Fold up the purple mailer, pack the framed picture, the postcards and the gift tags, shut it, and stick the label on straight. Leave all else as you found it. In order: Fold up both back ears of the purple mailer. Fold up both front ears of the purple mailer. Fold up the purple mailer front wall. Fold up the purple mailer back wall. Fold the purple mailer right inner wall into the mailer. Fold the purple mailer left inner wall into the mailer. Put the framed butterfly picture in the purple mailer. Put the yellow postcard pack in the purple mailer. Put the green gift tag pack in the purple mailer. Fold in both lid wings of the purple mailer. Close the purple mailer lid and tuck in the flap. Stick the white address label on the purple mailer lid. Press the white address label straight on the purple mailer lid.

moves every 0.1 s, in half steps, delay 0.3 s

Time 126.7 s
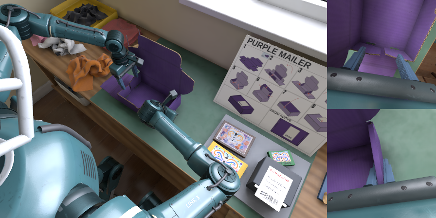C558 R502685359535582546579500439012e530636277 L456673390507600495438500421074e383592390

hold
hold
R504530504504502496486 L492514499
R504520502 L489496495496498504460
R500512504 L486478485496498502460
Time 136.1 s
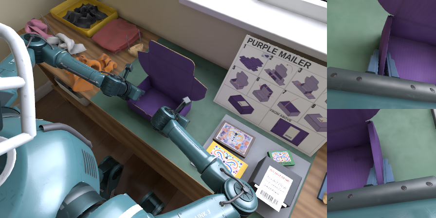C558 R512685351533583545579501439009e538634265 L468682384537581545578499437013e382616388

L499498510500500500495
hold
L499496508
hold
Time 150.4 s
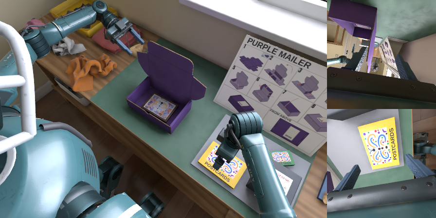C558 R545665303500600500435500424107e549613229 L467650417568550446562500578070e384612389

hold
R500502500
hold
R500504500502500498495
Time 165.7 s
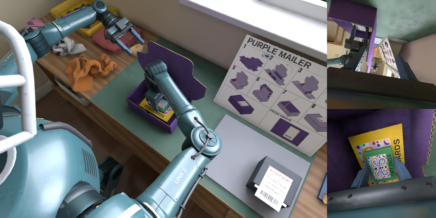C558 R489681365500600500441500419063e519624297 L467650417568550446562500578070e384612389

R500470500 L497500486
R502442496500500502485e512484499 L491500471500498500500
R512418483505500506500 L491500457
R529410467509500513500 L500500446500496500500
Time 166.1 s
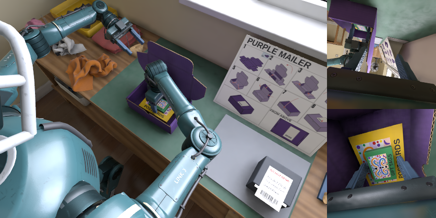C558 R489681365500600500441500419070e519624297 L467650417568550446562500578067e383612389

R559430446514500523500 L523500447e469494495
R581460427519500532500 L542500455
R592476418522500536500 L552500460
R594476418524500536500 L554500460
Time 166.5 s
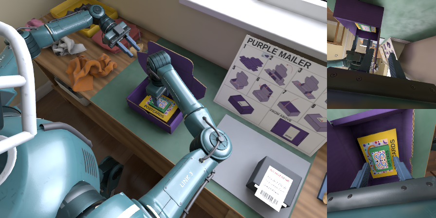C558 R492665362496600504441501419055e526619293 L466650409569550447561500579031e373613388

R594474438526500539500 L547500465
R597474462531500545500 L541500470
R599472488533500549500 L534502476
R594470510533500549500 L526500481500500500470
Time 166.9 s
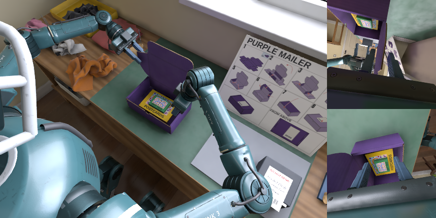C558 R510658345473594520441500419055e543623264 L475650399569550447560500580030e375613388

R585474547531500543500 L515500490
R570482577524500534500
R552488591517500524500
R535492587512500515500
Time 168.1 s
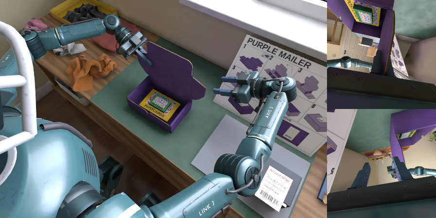C558 R545648365430550551441500419055e538620278 L483650393569550447561500580003e379614388

R469502509500502500500
R439502516500504500500
R440502500
R459500478
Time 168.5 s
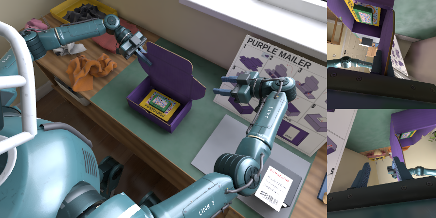C558 R545648365430550551441500419055e538620278 L483650393569550447561500580003e379614388

R467502469
R459502472
R452500481
R447500492
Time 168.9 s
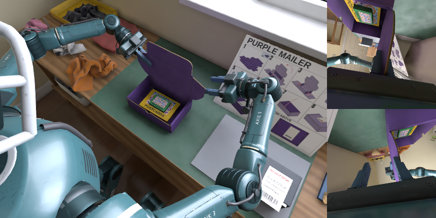C558 R534649364431550552440500420055e540628267 L483650393568550447561500579003e379614388

R444500504
R445500512500500502495
R450500521
R456500525500500500481
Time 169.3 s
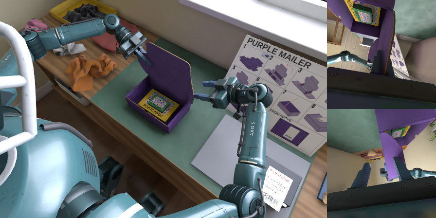C558 R524649361431551552440500420055e540632261 L483650394568550447562500579003e380614388

R465500528
R475500529502500500480
R485500526
R488500521500500500490
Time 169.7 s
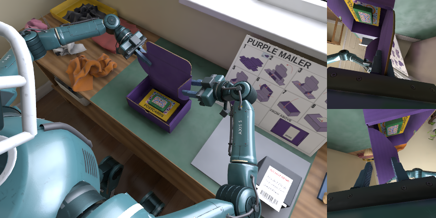C558 R515649364431550552440500420042e539633263 L483650394569550447561500579003e379614388

R492500517500500500487
R497500510500500500491
R496500504500500500494
R498500500500500500495
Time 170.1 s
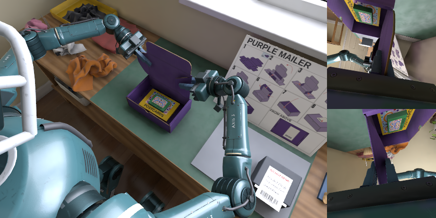C558 R512649370431550552440500420016e537633269 L483650394569550447561500579003e379614388

R498500498500500500495
hold
hold
L500500500500498500513
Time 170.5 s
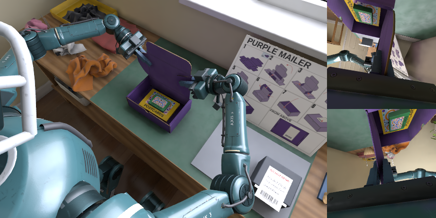C558 R512649371431550552440500420008e536633269 L483650394568550447561500579003e379614388

L494500505500498500527
L478500516
L459500532500500500540
L443500546500498500540
L441498546500498498540e470490497
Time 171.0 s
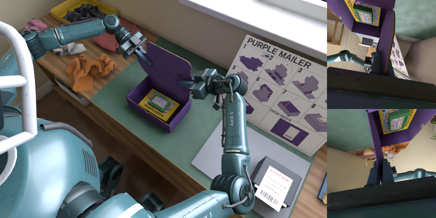C558 R511649371431550552440500420008e536633269 L482650394568550447561500579003e379614388

L445500546500500498537
L453500547
L475500547
R500500500 L499500546
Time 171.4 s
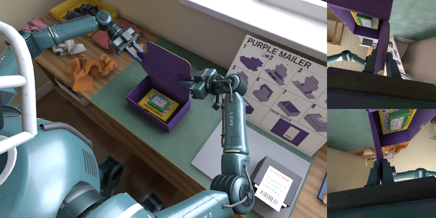C558 R511649371431550552440500420008e536633269 L473650401569550447561500580027e374613388

L522500540
L536500534
L545498511
L543500489
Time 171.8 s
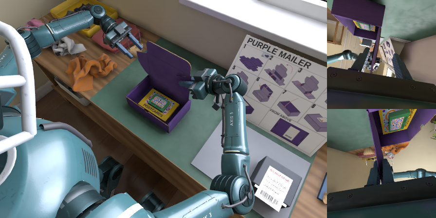C558 R511649370431550552440500420008e536633269 L468650413569549447561500579055e380613388

L519502472
L490502465
L480500460
L485500453e447492497
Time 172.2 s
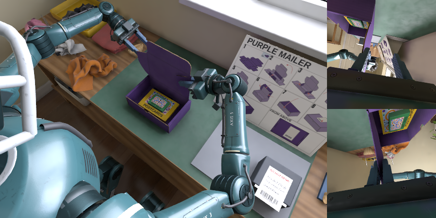C558 R511649370431550552440500420008e536633269 L476650414569549447561500579055e387613388

L499500448e459492496
L508500447
L521500448
L529500453500500500496
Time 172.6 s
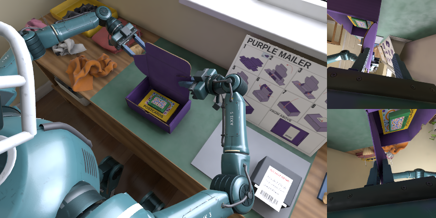C558 R511649370431550551441500419008e536633269 L473650407569550448560500580054e377613388

L534500458
L536500464500500500484
L537500474
L535500486500500500480
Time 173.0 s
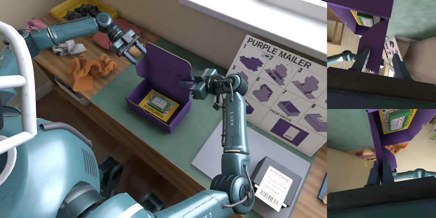C558 R511649370431550552440500420008e536633269 L477650395569550448561500579051e374613388

L529500493
L524500497500500500482
L516500502
L510500501500498500493
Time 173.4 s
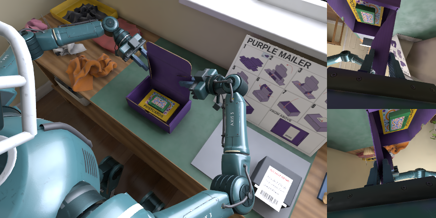C558 R512649370431550552440500420008e536633269 L484650390569550447561500579024e379614388

L506500499500498500495
L504500498500498500495
hold
hold
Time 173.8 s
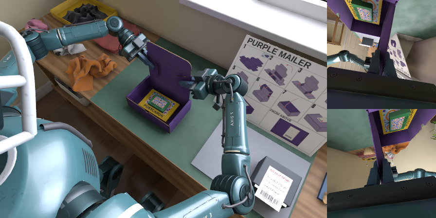C558 R512649370431551552440501420008e536633269 L486650390568550447561500579009e381614388

hold
R502496500500500502510
R512490495498500500518
R530478483493502493500
R547466469488502485515
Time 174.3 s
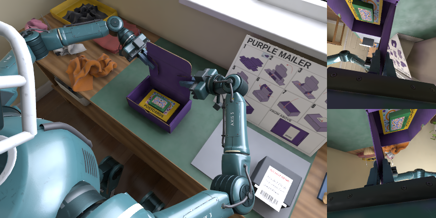C558 R512649370431551552440501420008e536633269 L486650390568550446562501579008e381614388

R557456466486500477500
R560450474481500474505
R555446508479500474500
R541440544479500474500
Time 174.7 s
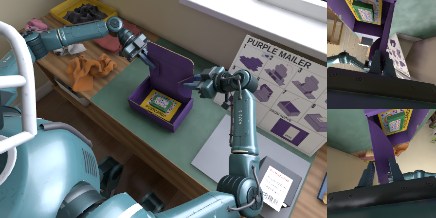C558 R520642365437560548440500420035e541625267 L487650390569550448560500580008e381614388

R487432570481500474500
R436428579481500472500
R413450571481500470500
R400472565483500474506
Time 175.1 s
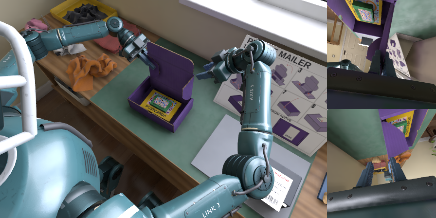C558 R528632370447576539440499420040e541613275 L487650390569550448560500580008e381614388

R412502539486500481500
R442504506493502489507
R454508483
R463520474
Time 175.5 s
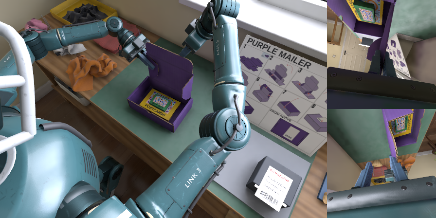C558 R511623383465590526440500420045e526595297 L487650390568550447561500579008e381614388

R471532471500500504503
R473544473e520544480
R480552478498500502500
R482558484498500500489
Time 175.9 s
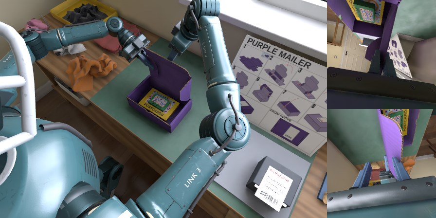C558 R504624379468591526440501420052e528597295 L486650389568551447562499578009e381614388

R487554487
R489546491502500502491
R494536497
R498526498 L502498502498498500510
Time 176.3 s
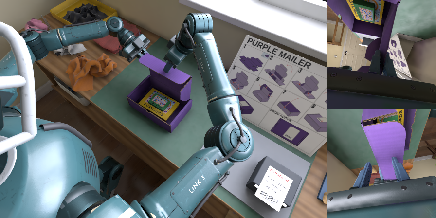C558 R501634375467591525440500420041e532606291 L487650390568550447562500579009e381614388

L496498502498498500506
L488500503500500500516
L473500509
L461500516500500500516
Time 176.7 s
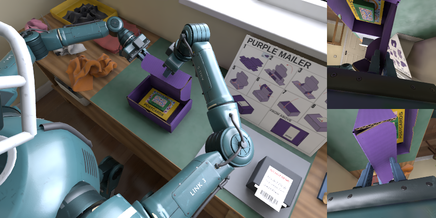C558 R500638374466591526440500420039e532609289 L486650390568550447562500579018e381614388

L454500523
L456502525500500500513e472492497
L461506530502500504500
L463514528507500511540
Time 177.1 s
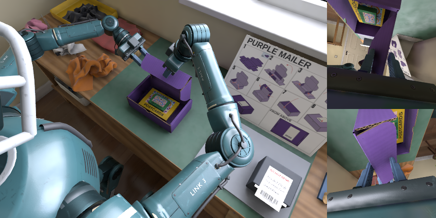C558 R500638374466591526440500420039e532609289 L480650392568550447562499578032e377614388

L454534503514500521540
L445556472521500530540
L455564450524500534537
L476558446523500532500
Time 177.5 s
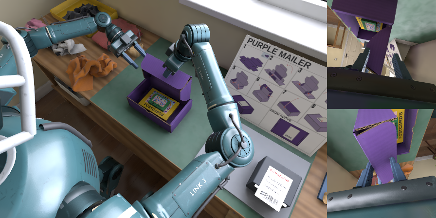C558 R500638374466591526440500420040e532608289 L471653397564558450562500579063e371611387

L493548454519500524500
L498538466514500517500
L500522482507500509500
hold
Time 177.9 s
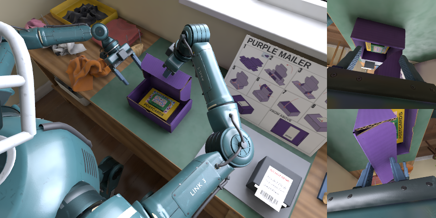C558 R500638374466591526440500420039e532609289 L464665386550578461562500579099e366608387

hold
hold
R496508502 L502512500503500506500
R492508503 L504526500505500510500e519492506
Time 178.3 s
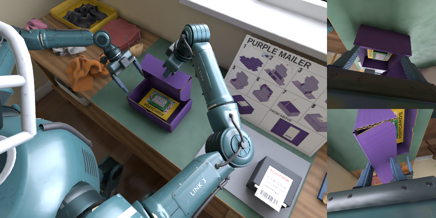C558 R500638374466591526440500420039e532609289 L464668384546581464562500579100e367608387

R490510499 L506532499505500508500e517498504
R489512493 L504530500
R489514487 L500528498
R486520483 L500534498
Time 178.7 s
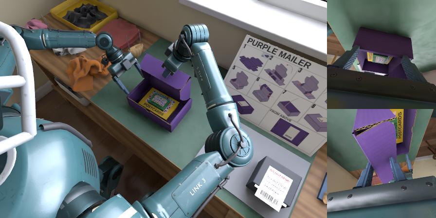C558 R499639374466591526439500420039e532609290 L464671384543583466562500578100e369608388

R484524480 L500536498
R482528478
R482534478
R482538478498500500504
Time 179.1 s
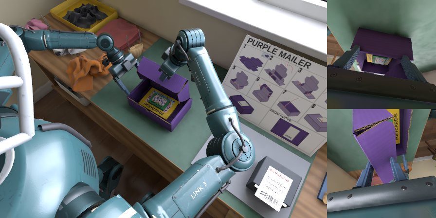C558 R496640370467591526439501420040e534611287 L465672384544583466562500579099e370608388

R486540479
R486542481498498502506
R488544483
R490542485500500500500
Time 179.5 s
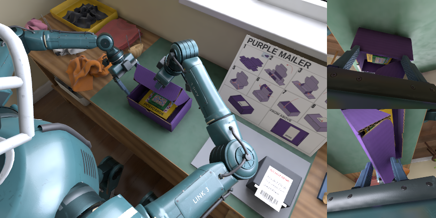C558 R492645366467591527439501420046e535614284 L465672384544583465562500579100e370609388

R490544485509500491500
R490544485520500484500
R491540487526500481500
R493536487526500479500
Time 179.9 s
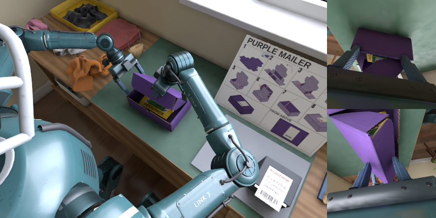C558 R489652361469591529440505420050e537619280 L465672384544583465562500579100e370609388

R493536489526500479500
R495536490526498481500
R495534492524498483500
R495530494521500486503
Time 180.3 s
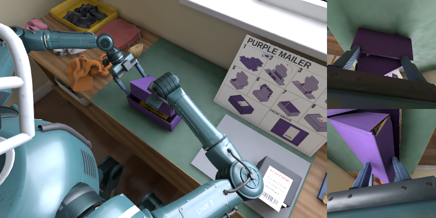C558 R487659358484587547442530424050e539623273 L465672384544583465562500579100e369609388

R498526498511500491500
R500522500504498498505
R502518504
R502514502496500502504
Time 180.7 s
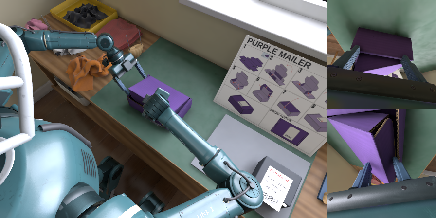C558 R485665357492580560447547430054e539628268 L465672384544583465562500579100e369609388

R497512494485502508500
R491508487474500517511
R488504485470500521500
R491504489472500521506
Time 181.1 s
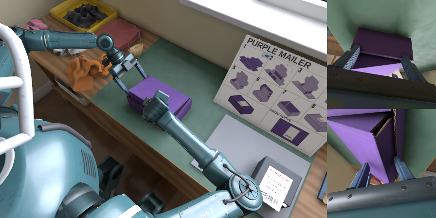C558 R485666356490581557446544429060e539628268 L465672384544583465562500579100e370609388

R491510491472500519500
R493514493474500519500
R495520494480500516500
R500524498483500512500
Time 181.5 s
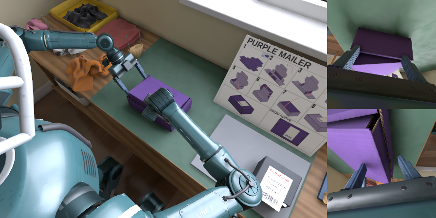C558 R483667353478589540441520422075e538627271 L465672384544583465562500579100e369609388

R500524500487500507500
R500518502492500505500
R500512502
hold
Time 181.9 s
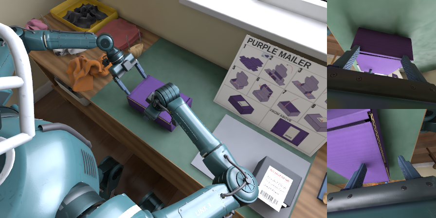C558 R482670352470591530440506420075e537628272 L465672384544583465562500579100e369609388

hold
R502480502498500502460 L498520498
R508452495496502504460 L498502498503500506460
R530442465500516520461 L502480498505500508460
R555454428504532538500 L511458493507500511460
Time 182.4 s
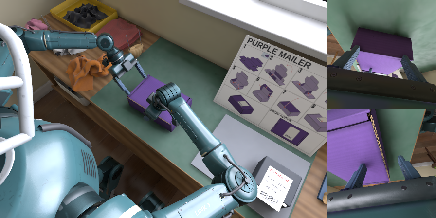C558 R482671352469591529440505420074e537628272 L465672384544583465562500579100e369609388

R578470399505542552500 L529444487514500519460
R585482391506546556500 L542446481521500528460
R591490388506546558500 L548450479523500532460
R591490390506546558500 L550454475523500532460e601444503
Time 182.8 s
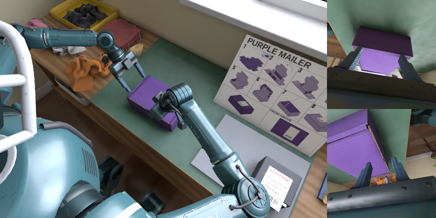C558 R490660342458583536428493430037e545627250 L466666383539587469562500579077e374604389

R588490398506544554500 L547464473521500526464
R579492407505540548500 L544478475516500520500
R577494411505538544500 L542488476512500517500
R575494414502536542500 L538494476509500513500
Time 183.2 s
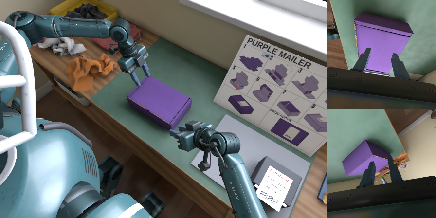C558 R508657318443561556418464456030e542619210 L476656378519597485562500578041e393593390

R576494416502536542500 L534496476509500509500
R579492411505538546500 L532498479507500509500
R588490402507542552500 L530498481507500509500
R600498395508546555500 L528498481507500509500
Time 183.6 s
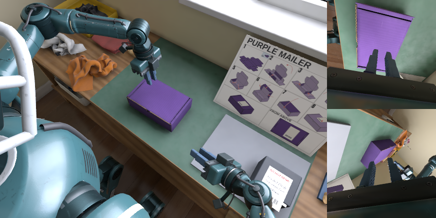C558 R521656302444543571423442473030e537604195 L484653374509599492562501578018e405591387

R604514397506548558500 L524498483507500507500
R606530400506550560500 L517500488
R608544400506550562500
R599548409508546555500
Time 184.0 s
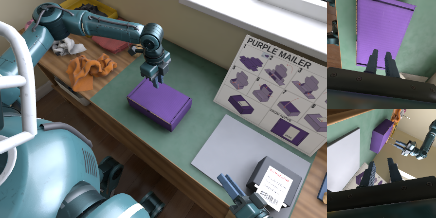C558 R542654279459519589447416493030e534588191 L491652369501600499562500579018e417589383

R586546421507540550500 L500500500500500500500
R564536455506530538500
R540530496503520526500
R518520518501510514500
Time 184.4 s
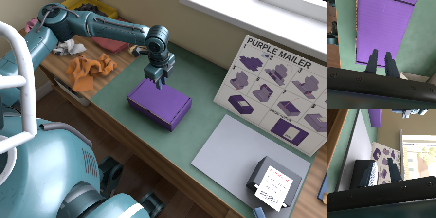C558 R562662260485504599480402501030e535595191 L492652368500600500562500578018e419589382

R505510514
hold
R500502502
hold
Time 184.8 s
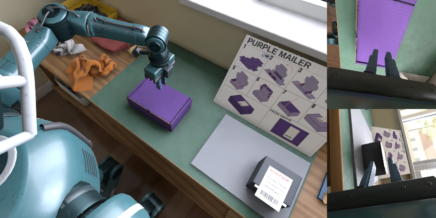C558 R572668256501500600499400500030e535603192 L492652368500600500562500578018e419589382

R499498514
R495492533
R495492545
R497494547500500502500
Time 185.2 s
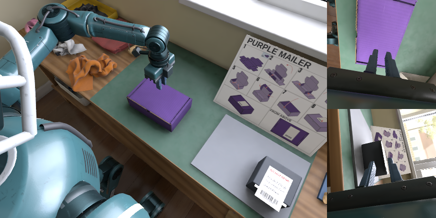C558 R572668257501500600499400500030e535603192 L492652368500600500562500578018e419589382

R498498542
R500498534
R498500522
hold
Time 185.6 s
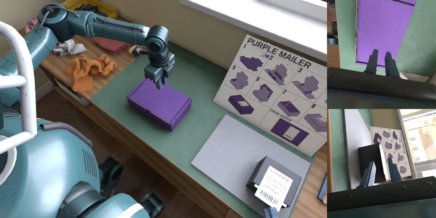C558 R571666266501500600500400500030e535603193 L492652368500600500562500578018e419589382

hold
R500500500500500500470
hold
hold
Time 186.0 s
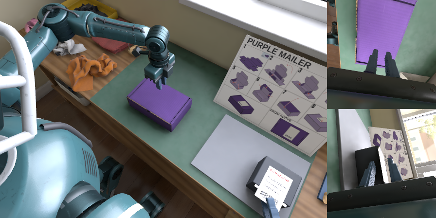C558 R571666270501500600500400500030e535604193 L492652368500600500562500578018e419589382

hold
hold
hold
hold
